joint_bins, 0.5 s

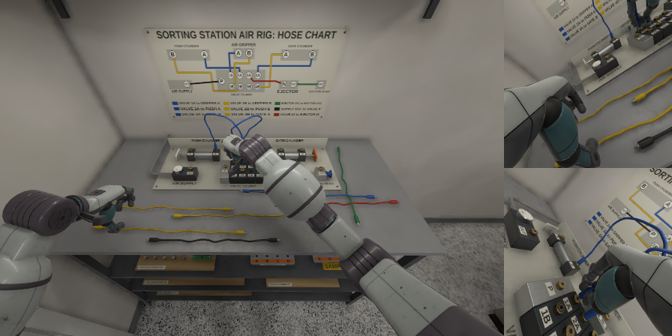R joints 43 14 -42 96 13 -58 6, 766 73 90, 42 -1 -91, 73 60 33, 0, tips 18 50 152, 35 71 156, 8 62 152. L joints -7 41 16 131 38 -76 15, 476 416 88, 5 0 -100, -100 1 -5, 35, tips 23 -20 140, 23 -96 141, 9 -54 93. Torso joints 562. Base. Head 0 45. Camera 118 0 665, 71 0 -71, 0 -100 0

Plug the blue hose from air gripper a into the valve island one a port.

116 131 130 131 114 155 132 0 130 136 123 127 123 125 127 124 126 128 128 128 127 128 128 128 76 128 128 128 128 128 128 128 128 128 128 128 128 128 128 128
